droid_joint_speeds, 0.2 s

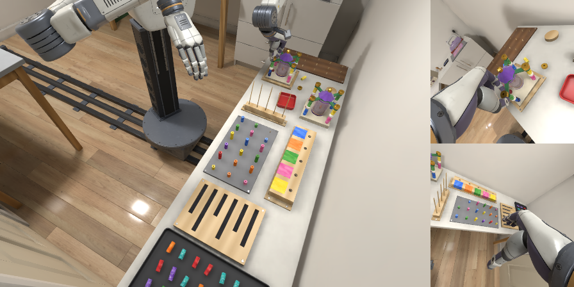R joints 91 46 -70 122 -114 97 -110, 504 -149 1089, 0 0 -100, 100 0 0, 96, tips 15 -12 123, 21 106 124, 4 106 125, -13 107 122, -28 104 102. L joints 99 48 -112 114 75 -108 156, 470 300 918, 0 0 -100, 3 -100 0, 6, tips 16 -32 124, 15 -62 125, 6 -45 62, -10 -43 56, -22 -41 51. Torso joints 672. Base. Camera 1014 -471 1517, -44 38 -81, 61 79 4

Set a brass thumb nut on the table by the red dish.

[0.00, 0.00, 0.00, -0.01, 0.01, 0.00, -0.01, 0.00, 0.000, 0.000, 0.000, 0.000, 0.000, 0.000, 0.000, 0.000, 0.000, 0.000, 0.000, 0.000, 0.000, 0.000, 0.000, 0.10, -0.03, -0.08, -0.03, 0.11, 0.04, 0.05, 1.00, -0.001, 0.030, 0.010, -0.003, -0.030, 0.013, 0.000, 0.000, 0.000, 0.000, 0.000, 0.000, 0.000, 0.000, 0.000, -0.005, 0.000, 0.000, 0.00]
